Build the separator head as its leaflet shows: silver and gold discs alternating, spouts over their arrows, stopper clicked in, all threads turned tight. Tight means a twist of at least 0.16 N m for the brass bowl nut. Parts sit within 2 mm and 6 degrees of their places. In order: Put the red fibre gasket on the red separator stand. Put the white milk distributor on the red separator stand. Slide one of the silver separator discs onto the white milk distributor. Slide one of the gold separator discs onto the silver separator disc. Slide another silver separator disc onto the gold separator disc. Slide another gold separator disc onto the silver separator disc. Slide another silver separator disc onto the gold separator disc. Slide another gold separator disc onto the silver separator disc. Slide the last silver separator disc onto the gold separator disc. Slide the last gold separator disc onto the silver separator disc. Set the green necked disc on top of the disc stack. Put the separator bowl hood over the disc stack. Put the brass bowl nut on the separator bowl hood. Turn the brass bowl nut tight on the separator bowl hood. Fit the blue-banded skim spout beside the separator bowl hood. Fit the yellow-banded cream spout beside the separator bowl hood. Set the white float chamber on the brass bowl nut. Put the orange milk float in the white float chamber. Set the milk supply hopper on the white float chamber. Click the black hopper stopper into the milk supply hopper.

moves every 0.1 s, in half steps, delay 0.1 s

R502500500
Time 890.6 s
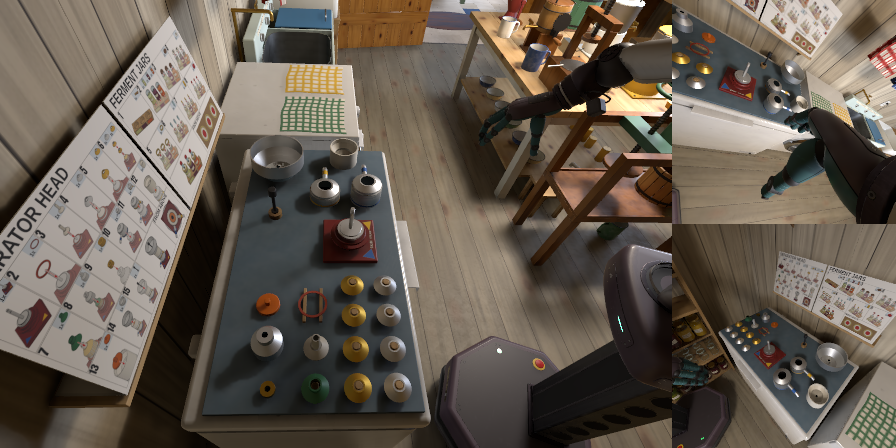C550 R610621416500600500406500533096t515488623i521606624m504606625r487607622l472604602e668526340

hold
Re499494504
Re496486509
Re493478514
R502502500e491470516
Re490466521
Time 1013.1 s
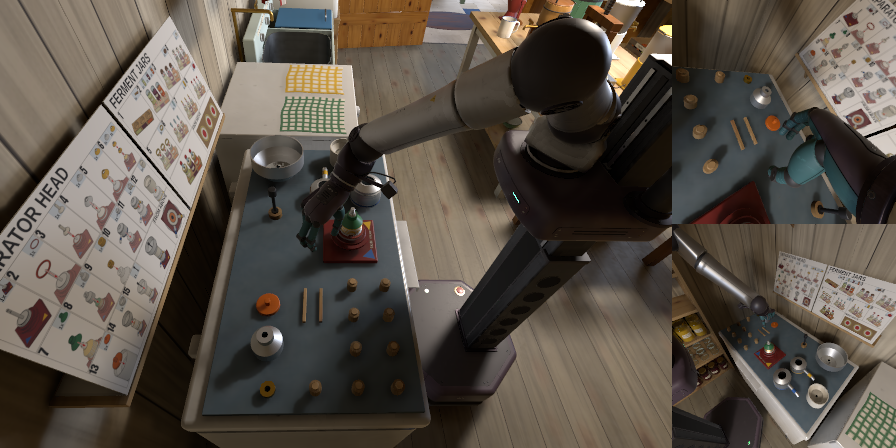C550 R499654367497600497424495435052t515513624i523580625m506580626r490540566l478539560e568544348

R432510388502470500500e484546483
R433514390502470500500e479554486
R433520390500470500500e473564490
R433526392500470500500e468574493
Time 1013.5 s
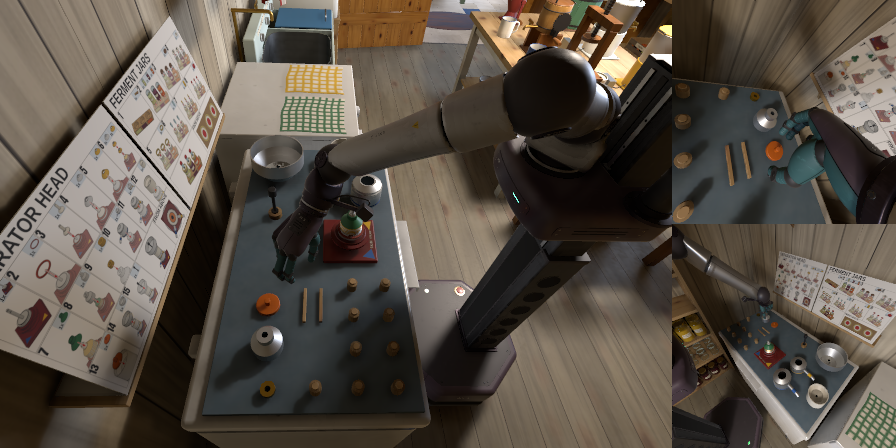C550 R487656348498600498436497423052t515513624i523580625m506580626r490540566l478539560e566551345

R434536396500472500500
R439546401500476500500
R449560419500480500500
R464566438500484500500
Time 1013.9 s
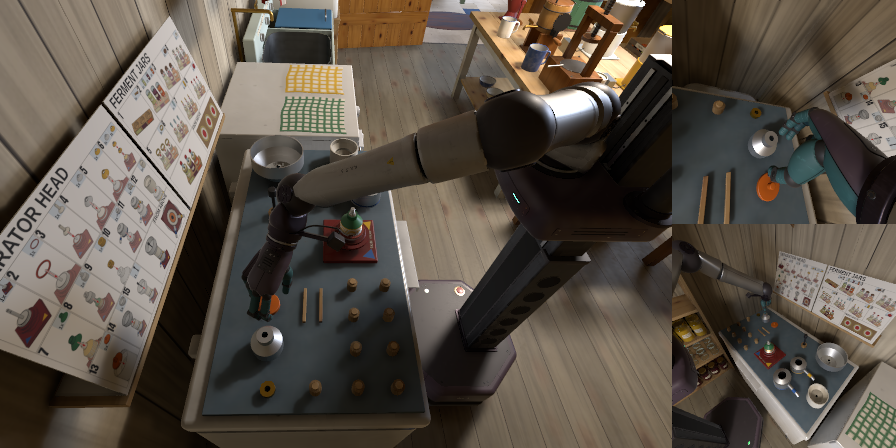C550 R476662330499600498450498414052t515513624i523580625m506580626r490540566l478539560e560564344

R478560464
R490548482
R497528495
R500514500498500502500
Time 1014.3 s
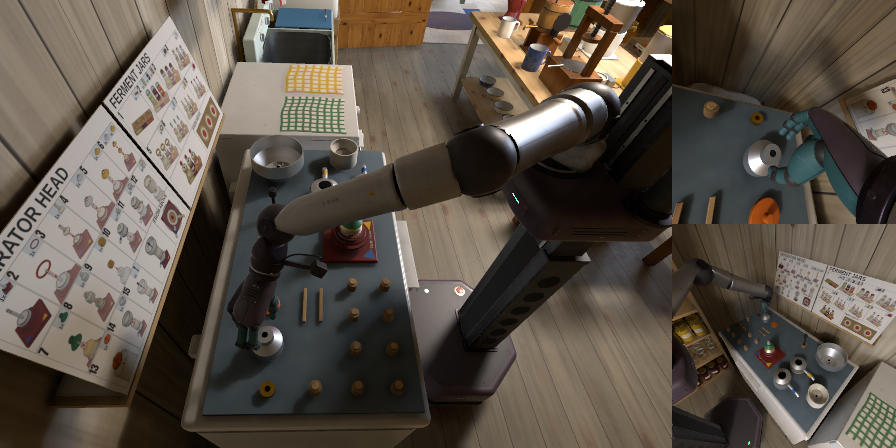C550 R471672322500600499456499410052t515513624i523580625m506580626r490540566l478539560e556577346

hold
hold
hold
hold
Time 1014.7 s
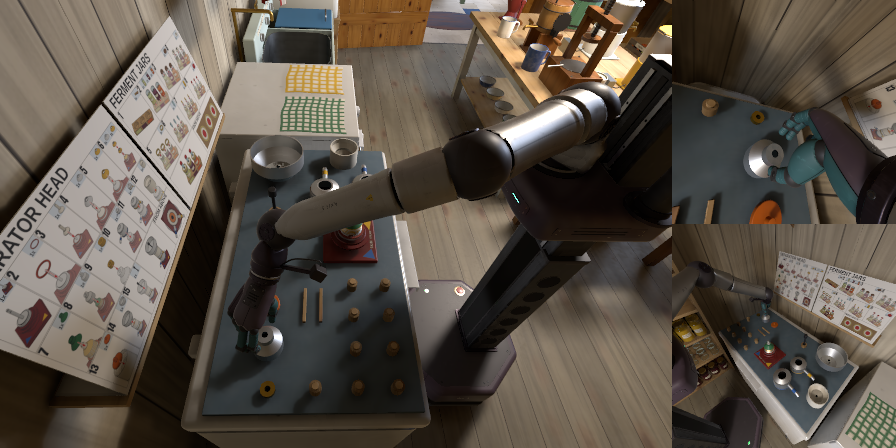C550 R470674322499600498456498410052t515513624i523580625m506580626r490540566l478539560e555578346

hold
R503506503
R503516505
R503524505
R503528505
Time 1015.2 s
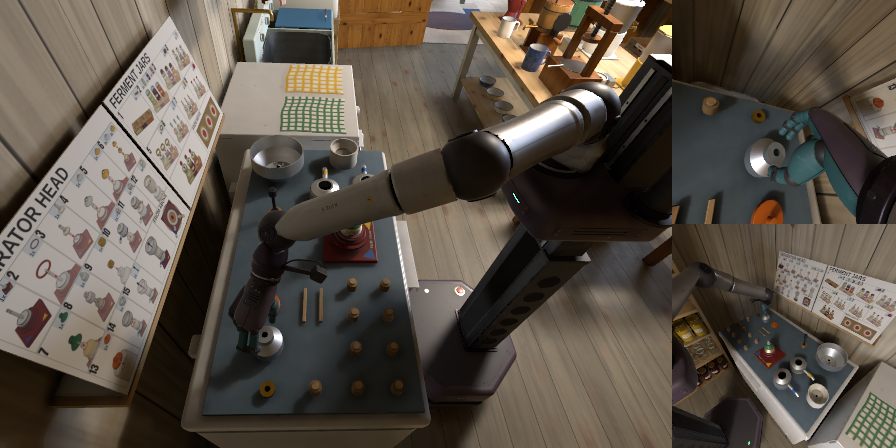C550 R470676322499600498456498410052t515513624i523580625m506580626r490540566l478539560e555579346

R503524503
R502520502
hold
hold
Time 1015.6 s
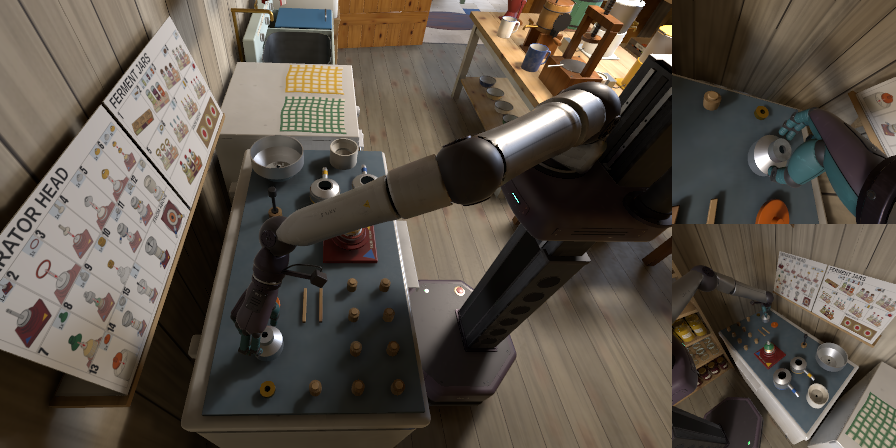C550 R470680322499600498456498410052t515513624i523580625m506580626r490540566l478539560e554582347

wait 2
Rt500505500i500495500m500495500
hold
Rt500505500m500495500
Rt500504500i500496500m500494500
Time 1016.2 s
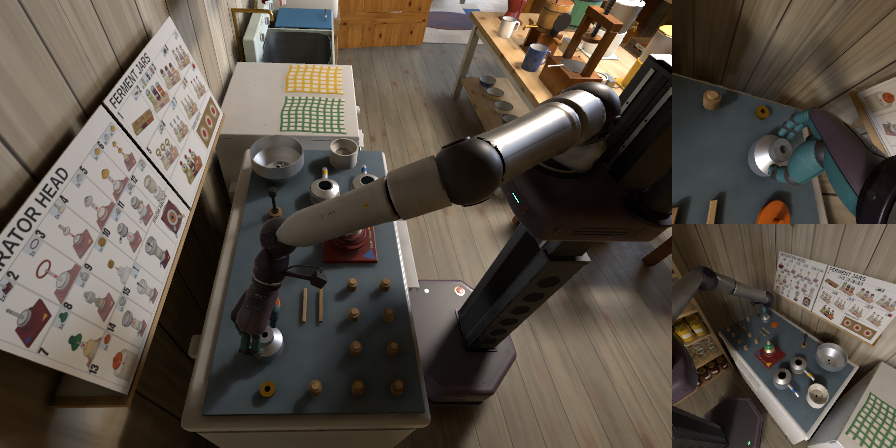C550 R470681322499600498456498410045t515516625i523576625m506576626r490540566l478539560e554582347

Rt500504500i501496500m500494500
Rt500504500i501496500m500494500
Rt500505500i500496500m500494500
Rt500505500i500496500m500494500
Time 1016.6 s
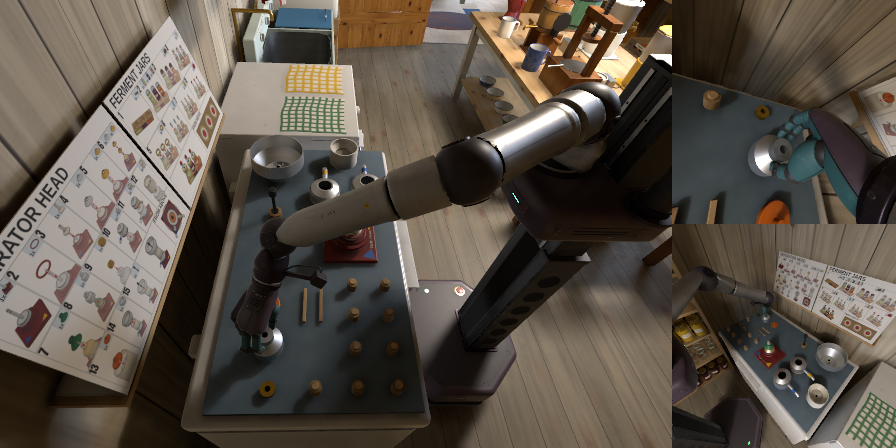C550 R470681322499600498456498410034t515521625i524572625m506570626r490540566l478539560e554582347

Rt500500499i500496500m500499499
Ri500496500
Rt500503499i500501500m500498499
Rt500512498i499498499m500494498r500500499l501500499
R503498503t501520496i499494498m500490497r500500497l501500497
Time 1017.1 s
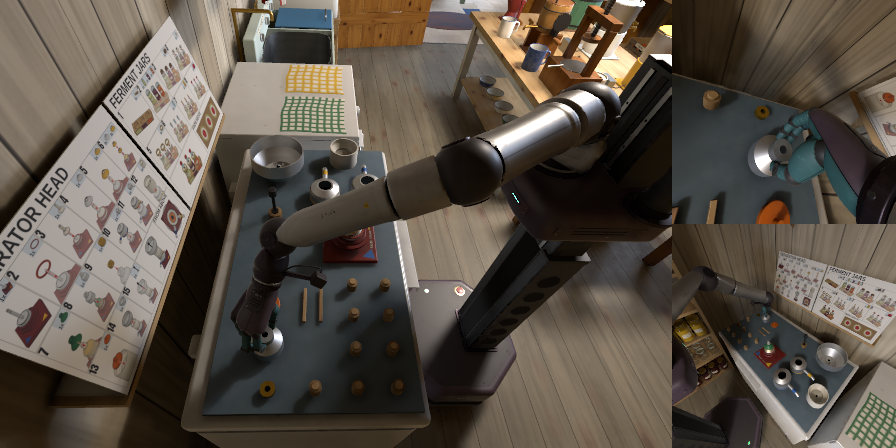C550 R470681322499600498456498410032t515521624i524568625m506567625r490540566l478539560e554582347

Rt502524494i499490497m500488496
R502492502r500500497l501500497
R502484502t501521494i499490498r500500497l501500497
R503468503
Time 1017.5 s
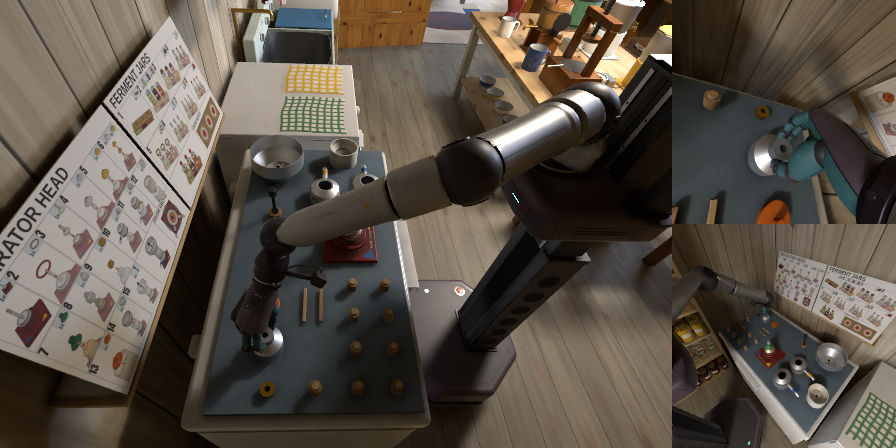C550 R470681322499600498456498410028t516524624i524568625m506567625r490540563l479539557e554582347

R503452505r500500497l500500498
R508428510r500501497l500500498
R515408521500502500500
R525394538500506500500i498490497r500501498l500501498
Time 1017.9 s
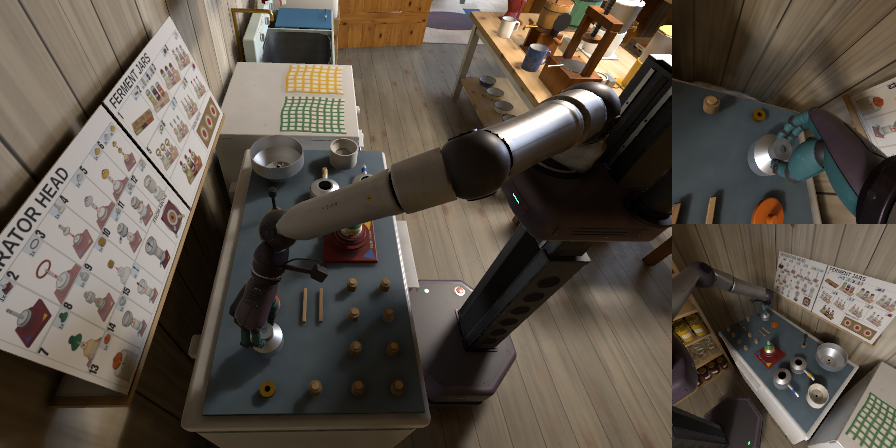C550 R471674323499600498456498410028t516524624i524568625m506567625r490540559l479539554e555577346

R537392557500512500500
R550400577500518500500
R561412589500522500500r499501499l500501499e548404494
R568428602500526498500
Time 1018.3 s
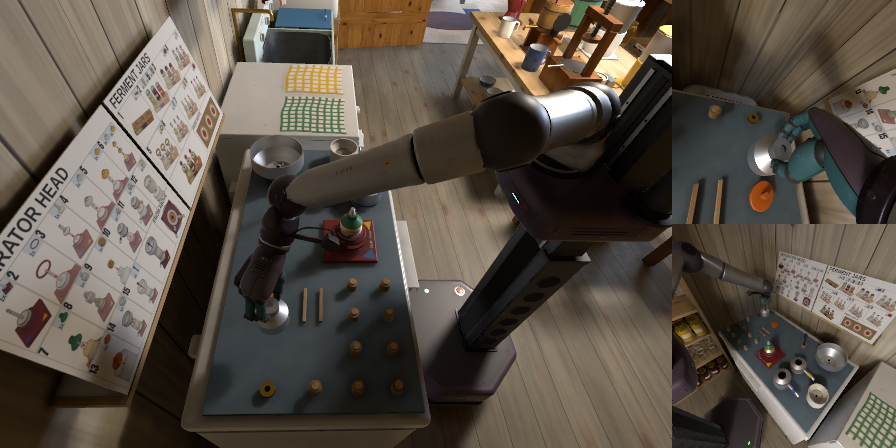C550 R475657330498600498451498413028t516524624i524568625m506567625r490541557l479540552e561561344

R571440607502526498500
R572452613502528498500r500501499l500501499
R575462617502530498500
R575470618500530500500
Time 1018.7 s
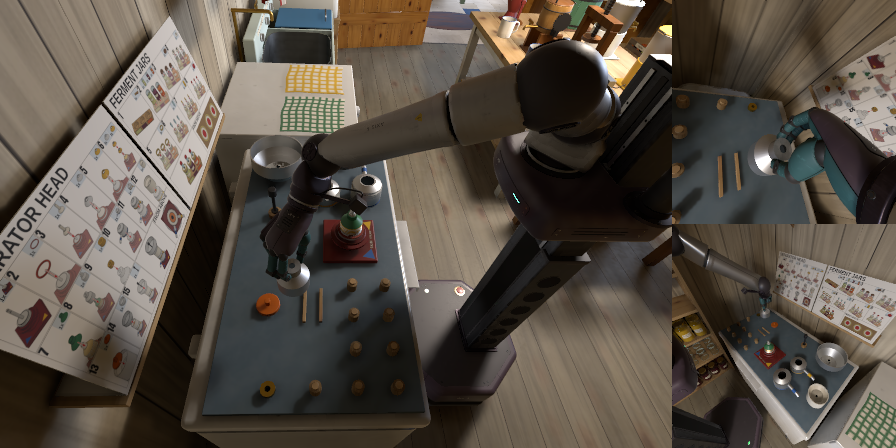C550 R486646347498600498438498421028t516524624i524568625m506567625r490542556l478541551e569546345

R576478620500530500500e525450521
R578484620502530500500e519460520
R578488620502528498500e511466522
R577492618502526498500e504470528
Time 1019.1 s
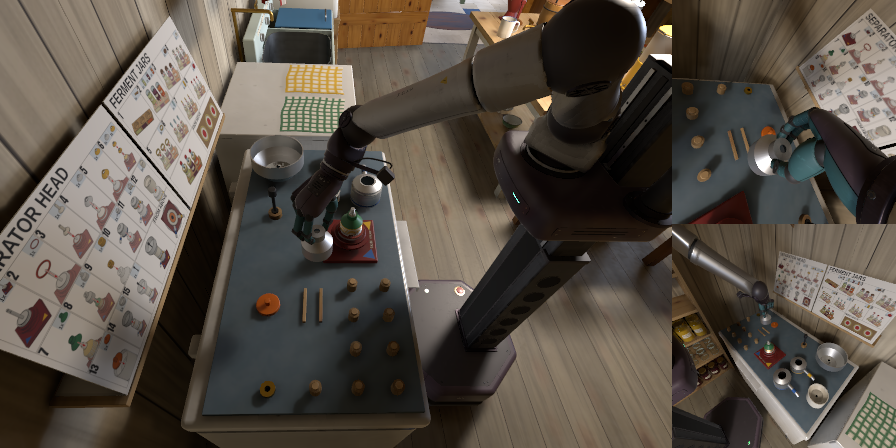C550 R499642367498600499426497433028t516524624i524568625m506567625r490542556l478542551e574537349

R576494620500526498500e497476533
R573500615500524500500e489484535
R568506606500520500500e481492533
R556520586500514500500
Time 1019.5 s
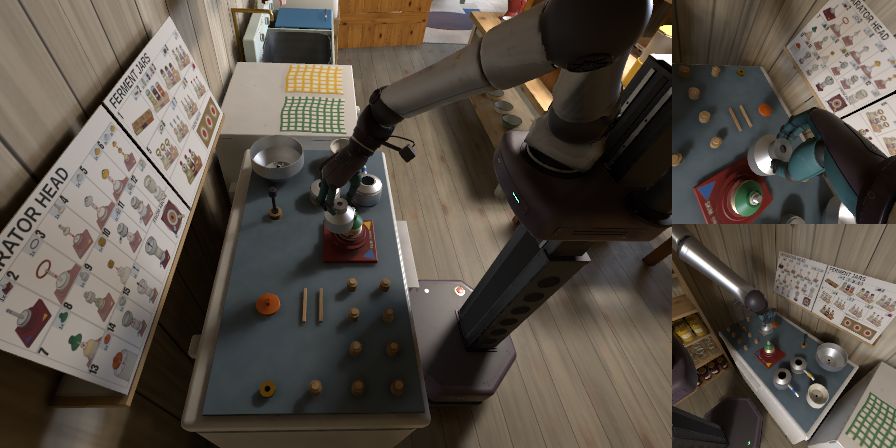C550 R511641386498600499416498445028t516524624i524568625m506566625r490542556l478542551e574532354

R540540561
R524554536
R514554517
R506540509
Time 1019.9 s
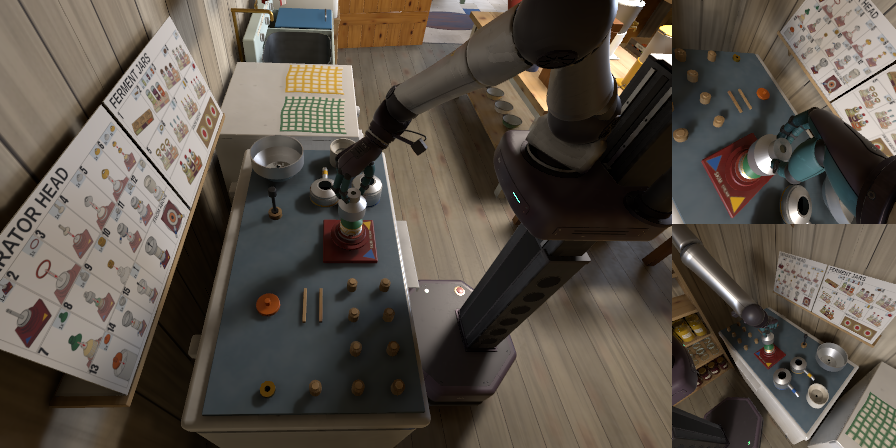C550 R518647397498600499413498450028t516524624i524568625m506566625r490542556l478542551e568535358

R503522503
hold
hold
hold
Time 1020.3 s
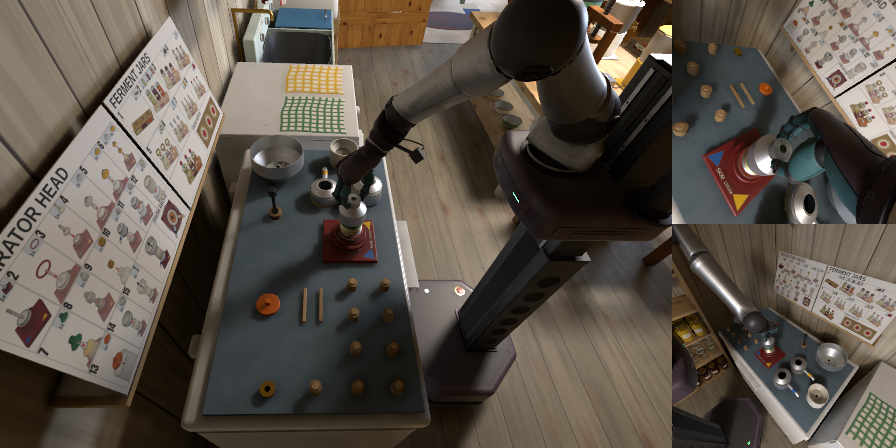C550 R519652398498600499413498450028t516524624i524568625m506566625r490542556l478542551e564539359

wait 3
R503514503
R505530503e482530494
R505548505
R503556503
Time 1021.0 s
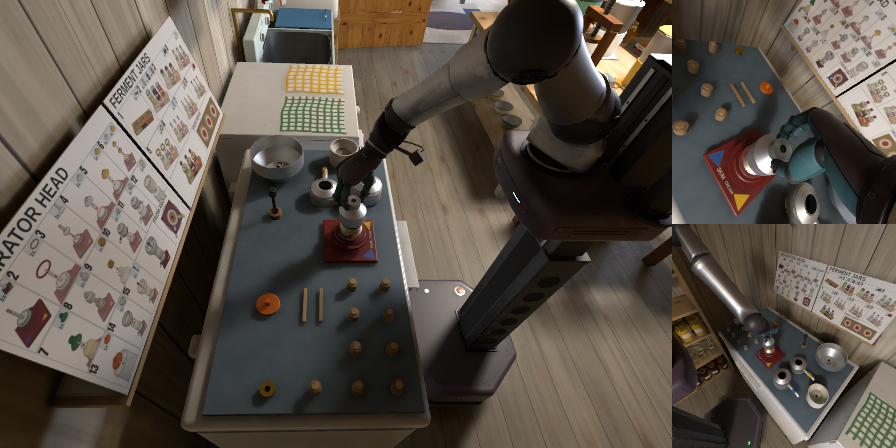C550 R519654398498600499413498450028t516524624i524568625m506566625r490542556l478542551e563541359

R503550503500500502500
R502538502
R502522502
hold
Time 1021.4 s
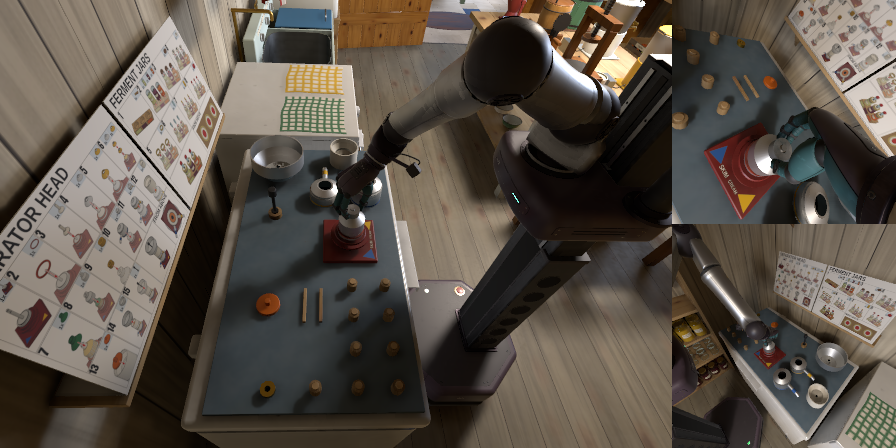C550 R519663398498600499413498450028t516524624i524568625m506566625r490542556l478542551e558548359

hold
hold
hold
Rt500511498i500495499m500494498
R502496502t500499500i500499500m500499500
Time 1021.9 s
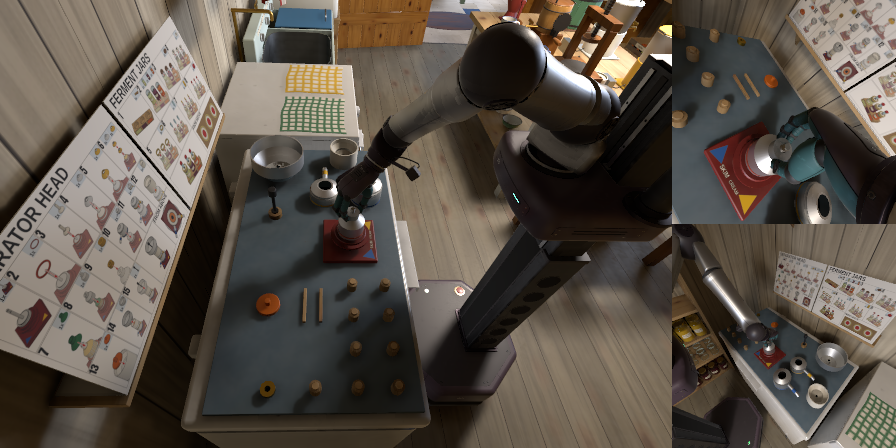C550 R519664398498600499413498450028t516524624i524568625m506567625r490542556l478542551e557549359

Rt500498500i500502500m500502500
R502494502t500497500i500504500m500504500
Rt500492500i500510500m500512500r500499502l500499501
R502492502t500492500m500511500r500497503l501497503
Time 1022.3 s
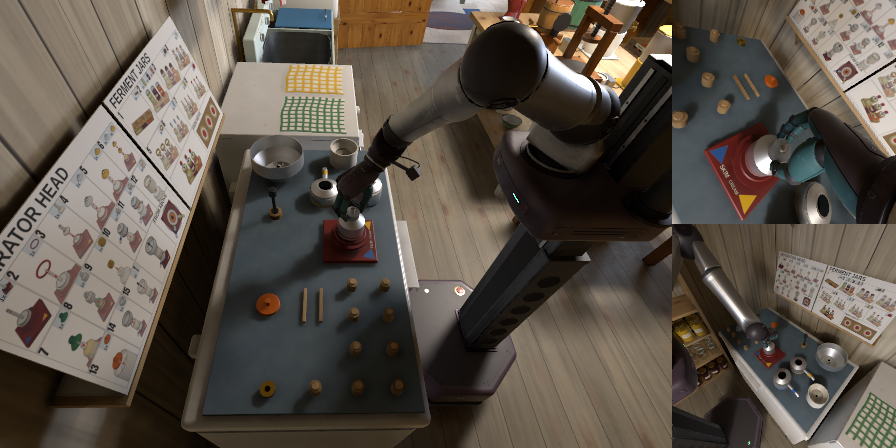C550 R519664398498600499413498450034t515521624i524571625m506570626r490542556l478542551e557549359

R502480502t500496500m500507500r500499506l500499504
R500464500r500499504l501499503
R495450487r500500503l501500505e534460486
R487446470r500500502
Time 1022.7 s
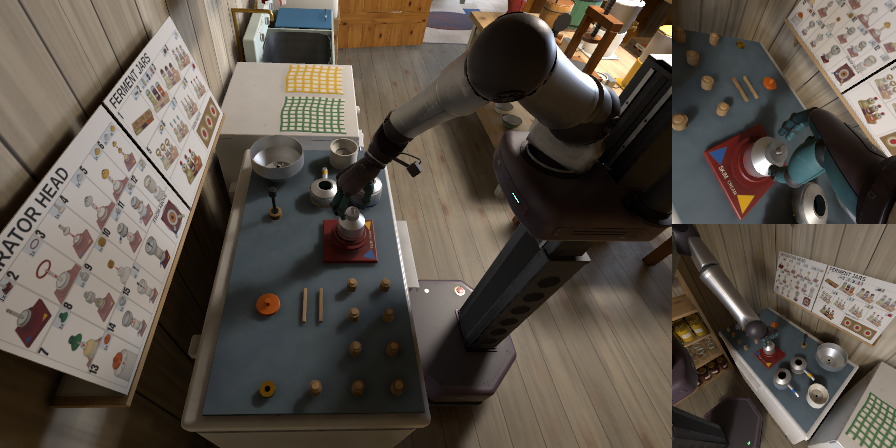C550 R519660398498600499413498450048t515515624i524578625m506579626r490540561l478540555e559546359

R474458440m500499499r500500502l500500504
R460474413r500500502l500500502
R451488390500494500500r500500502e546488451
R446496377500490500500r500500502e540498450
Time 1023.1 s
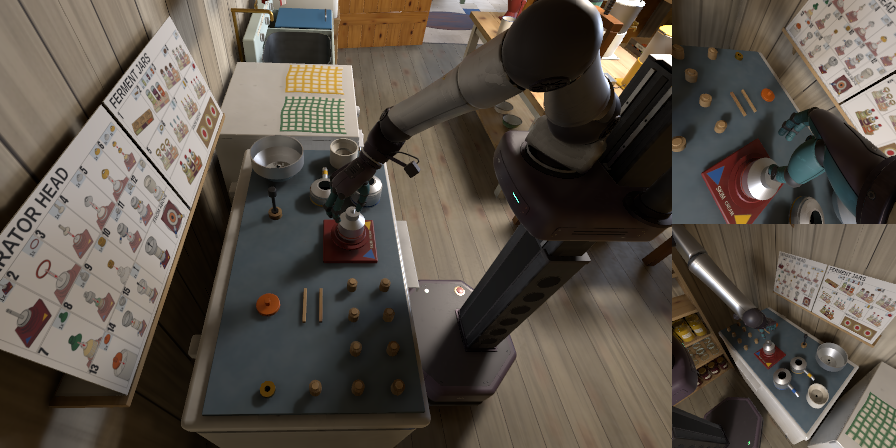C550 R514654388498600499413498450048t515515624i524578625m506578625r490540564l479539559e566540354

R445500371500488500500e533506454
R443504371500486500500e526512459
R443504371500484500500e519518465
R443506371500482500500e512524469
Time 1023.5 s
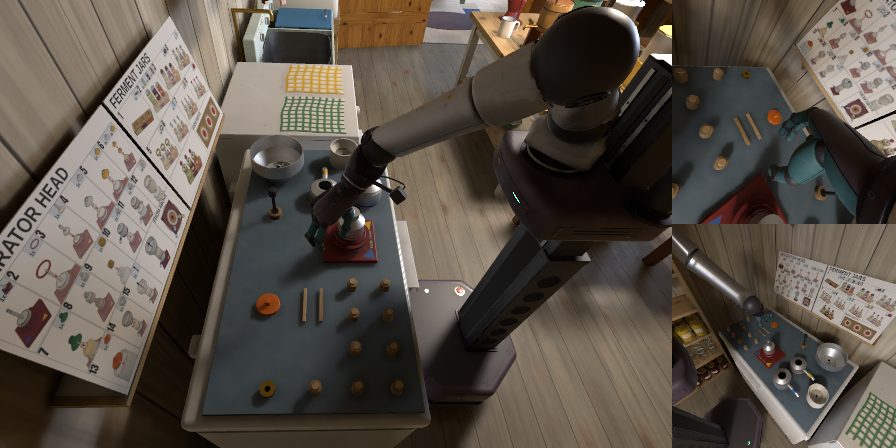C550 R504654366498600500417498444048t515515624i524578625m506578625r490540566l479539559e572540347

R443508371500480500500e504530470
R445512371500480500500e500536471
R443516371498480502500e492544475
R443520371498480502500e487552476
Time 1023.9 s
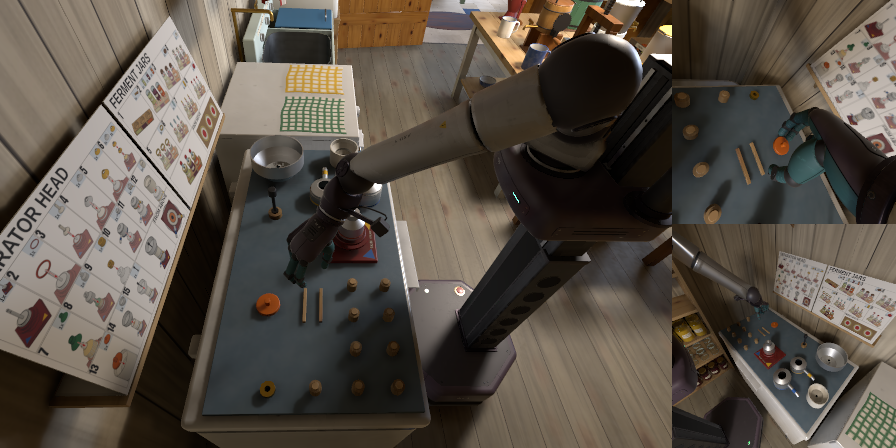C550 R494656345499600500424499435048t515515624i524578625m506578625r490540566l479539559e573544342

R443524373498480502500e483562477
R446528375500480500500e479572478
R446538377500480500500
R446546379498482500500
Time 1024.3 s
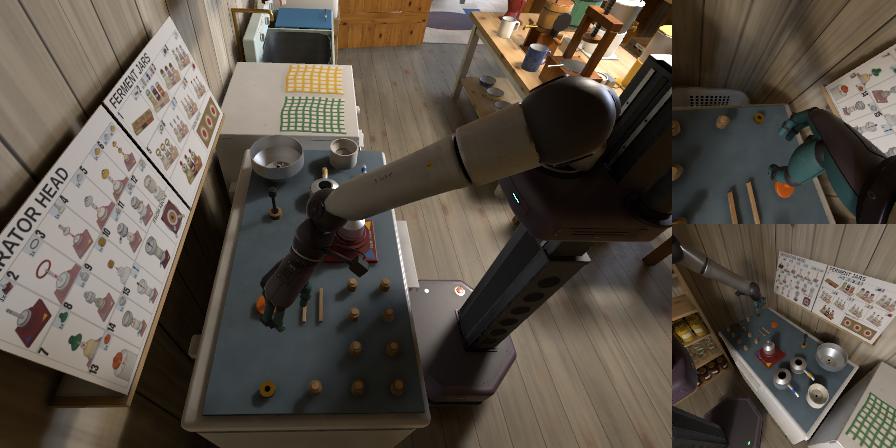C550 R484661323499600500432499427048t515515624i524578625m506578625r490540566l479539559e571554338

R450560386498484500500
R455574397498484500500
R466586419498486502500
R475590444498490502500
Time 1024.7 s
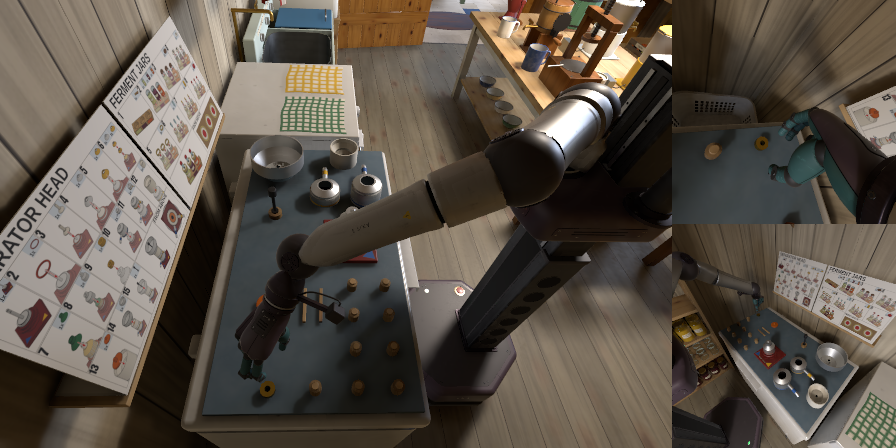C550 R476671304500600500440500420048t515515624i524578625m506578625r490540566l479539559e565571336

R487580468
R493560487
R500536498
hold
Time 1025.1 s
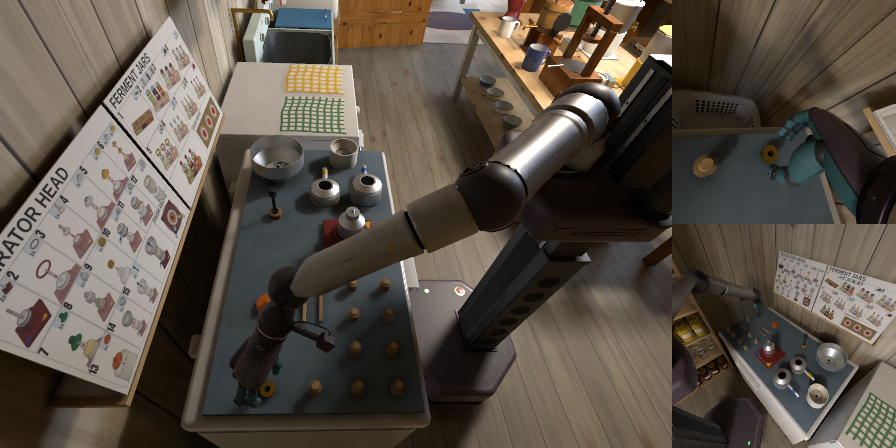C550 R473684298499600500443499418048t515515624i524578625m506578625r490540566l479539559e561586338

hold
hold
hold
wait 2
R502508502t500504500i500498500m500499500
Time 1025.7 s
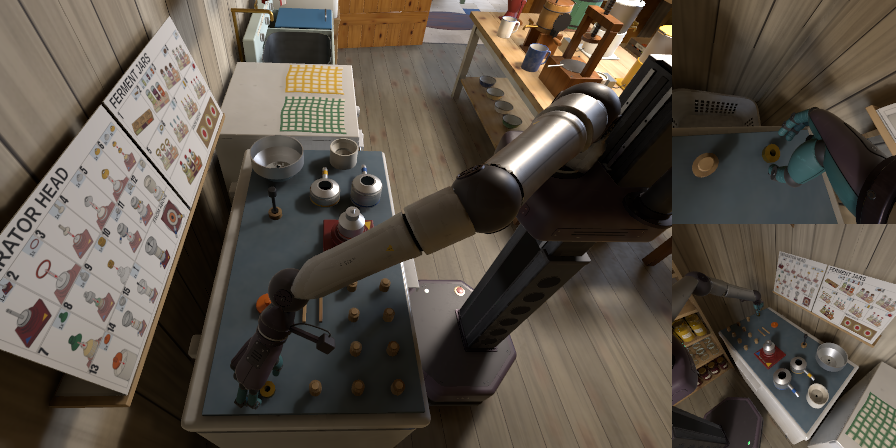C550 R473685299499600499442499418048t515515624i524578625m506578625r490540566l479539559e561588339

R502516500t500508499i499496500m500497500r500501498l500500498
R502526502t500501500i500499500m500499500r500500501l500499500
R502530502r500500501l500500501
R502526502
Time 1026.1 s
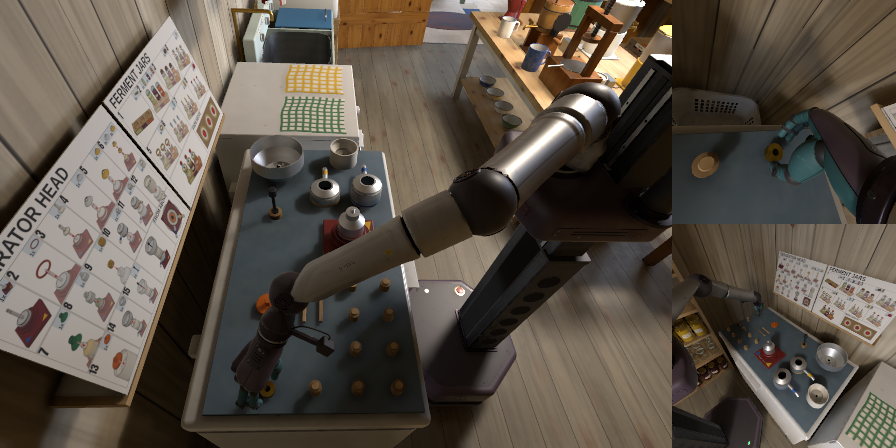C550 R473689298499600499442499418041t515519624i524576625m506576625r490540565l478539559e560590339

R502520502t500498500
hold
hold
hold
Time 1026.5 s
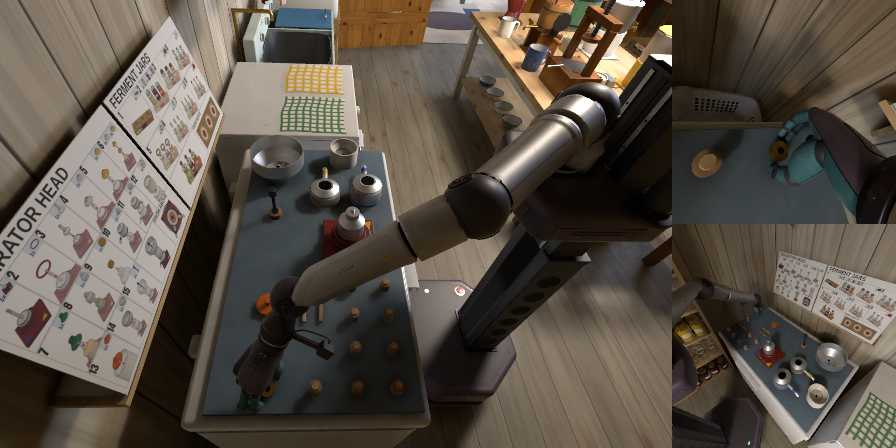C550 R473692298499600499442499418045t515517624i524577625m506577625r490540566l478539560e560594340

hold
Rt500505500i500495500m500496500
hold
Rt500505500i500495500m500496500
Rt500504500i500495500m500496500
Rt500504500i500495500m500496500
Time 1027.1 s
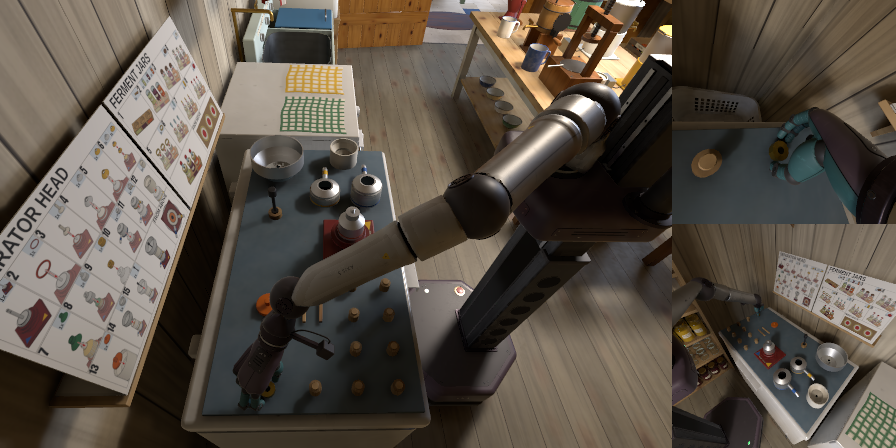C550 R473692298499600499442499418036t515521624i524572625m506573625r490540566l478539560e560594340

Rt500504500i500495500m500496500
Rt500499500i500495500m500496500
R502498502i500495500m500496501
Ri500499500m500496501
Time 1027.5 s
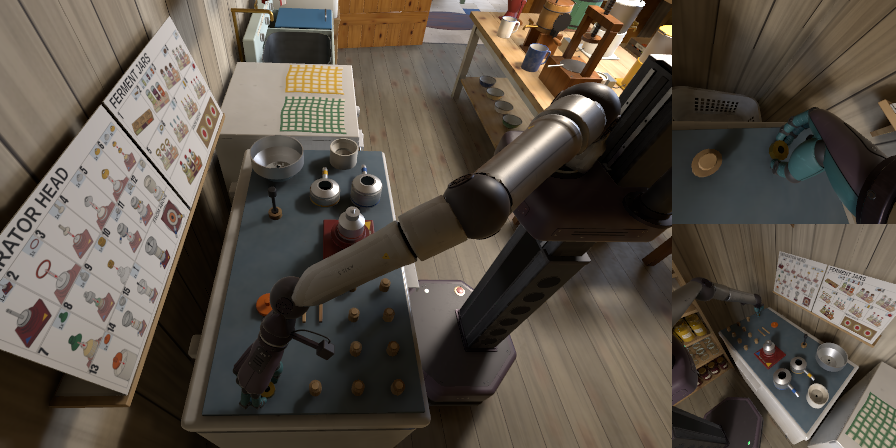C550 R473692298499600499442499418028t515523625i524567626m506568625r490540566l478539560e560594340

Ri500501500m500495500
Rm500494500
Rt500506499i499496499m500497499
Rt501514497i499492498m500495497r500500497l501500498
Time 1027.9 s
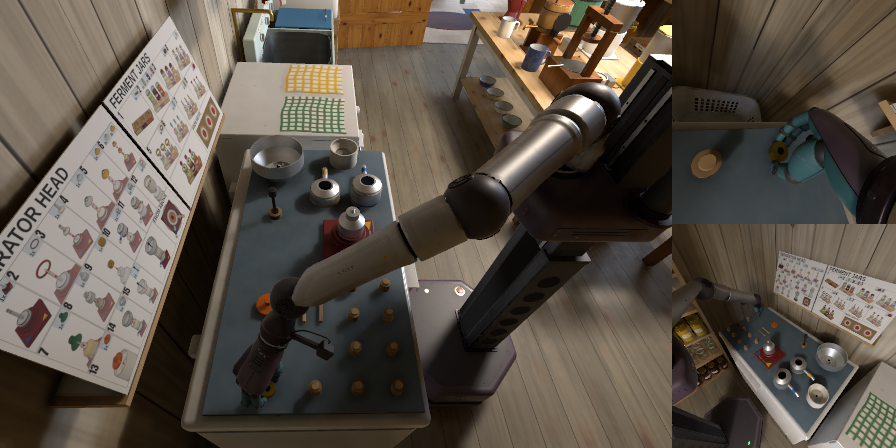C550 R473692298499600499442499418028t515521625i524566626m506564626r490540566l478539560e560594340

Rt501515497i499492498m500495497
R502492502t501515497m500494497r500500497l501500497
R502484502t501517496i499492498m499492497r500500497l501500497
R505468503t501520495i498490497m499491496r500500497
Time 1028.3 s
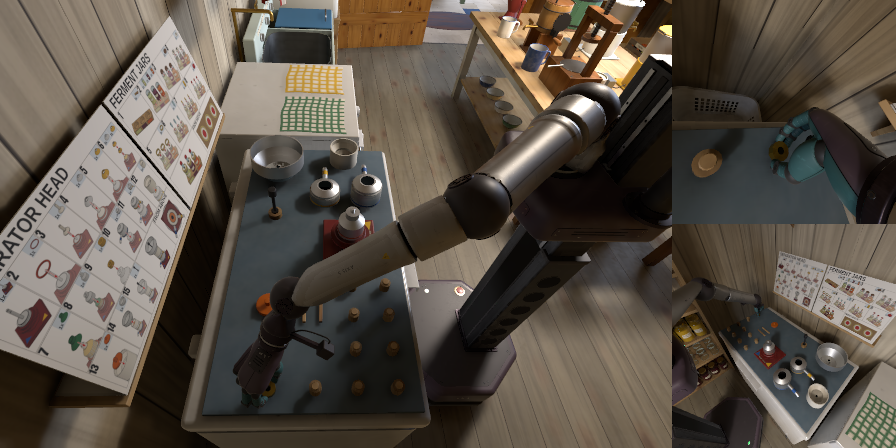C550 R473692298499600499442499418024t515524624i524564625m507563625r490540563l479539558e560594340

R505450505r500500497l500500498
R509430514500496500500t502520495i498489497m500490496r500500497l500500498
R514410528500488500500t502522494m500489496l500500498
R523400548500468500500t503525493i498487496m500488495r500501497l500501498
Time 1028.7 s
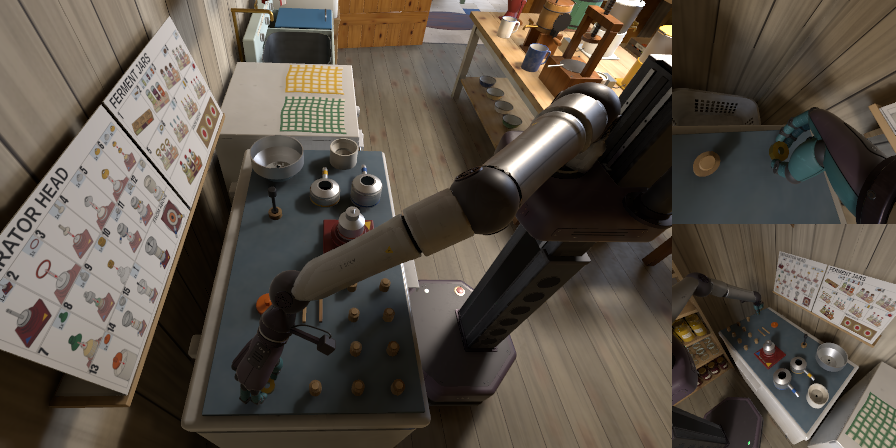C550 R473686299499600499443499418024t515524624i523563625m506563625r490540560l479540555e561588339

R531400567500442498500t503528491i498486495m500487494l500501498
R537412582500420498500t503529490i498485495l500501498
R538426588500406498500r499501499
R540442589500400500500m499486494l500501499
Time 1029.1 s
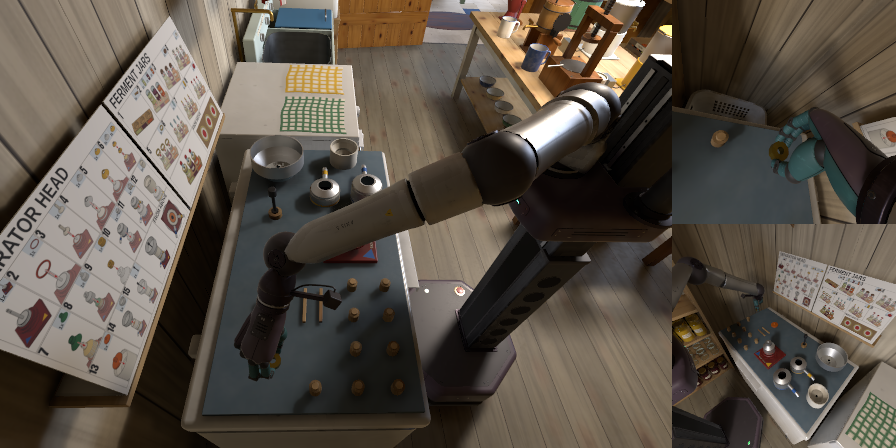C550 R478670308499600499466499406023t515524624i524563625m507563625r490541557l479541552e560574342

R540452587500398500500
R540460587500398498500t504528491r500502499
R537466586502398498500
R537472586502398498500
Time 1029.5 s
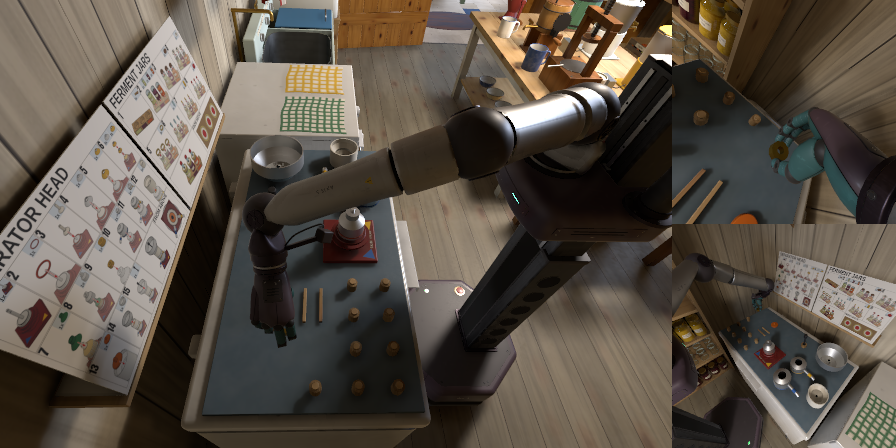C550 R484662321499600499523499403023t515525624i524563625m507563625r490542556l478542551e554572350

R537478584502398498500
R539480582502398498500
R539482582502398498500
R538484580500398498500
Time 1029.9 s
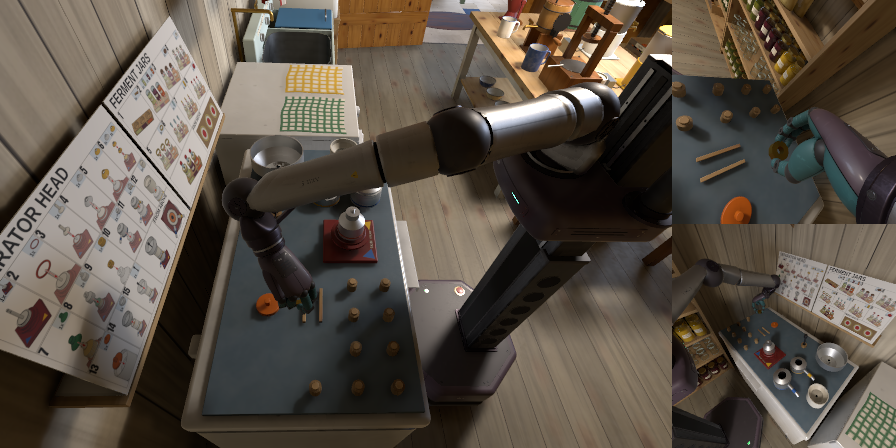C550 R490657335500600499572500431023t515525624i524563625m507563625r490543556l478542551e550576356

R536486580500398500500
R538488580502398500500
R538488580502398500500
R539488582502398500500
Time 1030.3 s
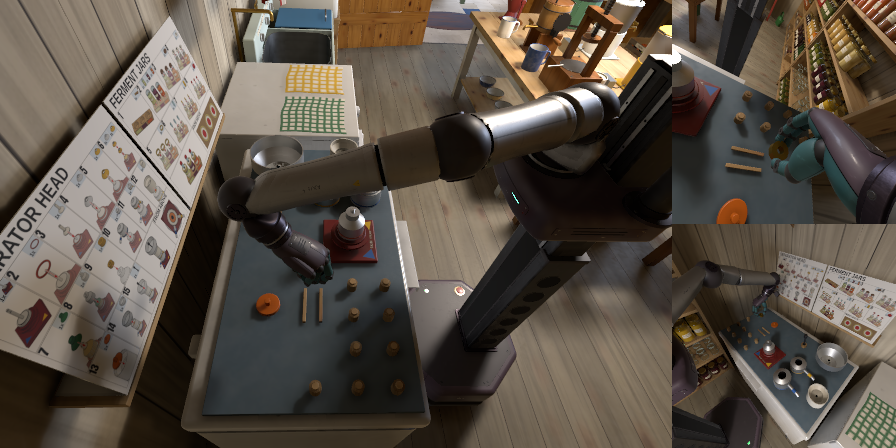C550 R495655347499600499598500481023t515525624i524563625m507563625r490543556l478542551e551577353

R539488584502398500500
R539490585502398500500
R542490589504398499500
R543492593504398499500e582472425
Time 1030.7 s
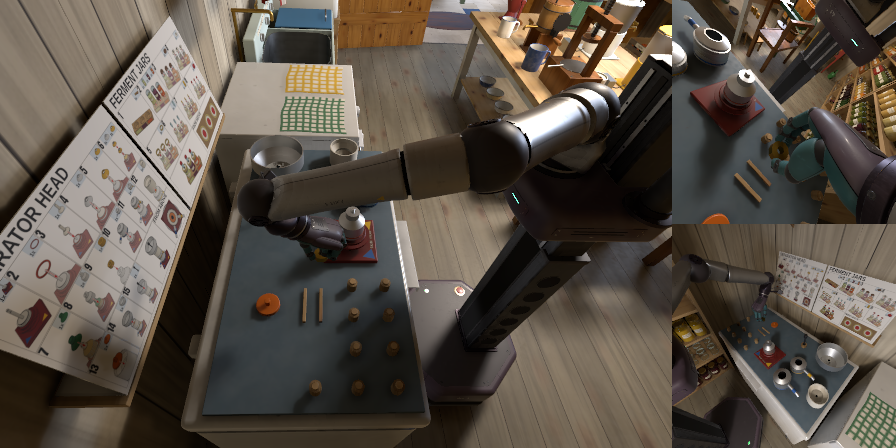C550 R501654360499600499593501538023t515525624i524563626m507563625r490543556l478542551e559572342

R546492598504398499500e594490418
R548492604502398500500e599498421
R552492613502398500500e597502429
R552492615504414501500e577496450
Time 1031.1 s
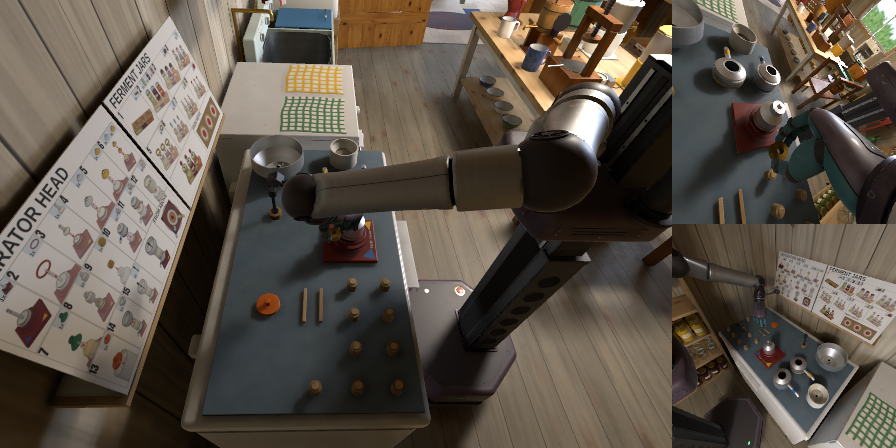C550 R508654375500600498557501582023t515525624i524563626m507563625r490543556l478542551e574568330

R549494612504440501500t505528490
R542498595504466501500
R531504573
R521506547
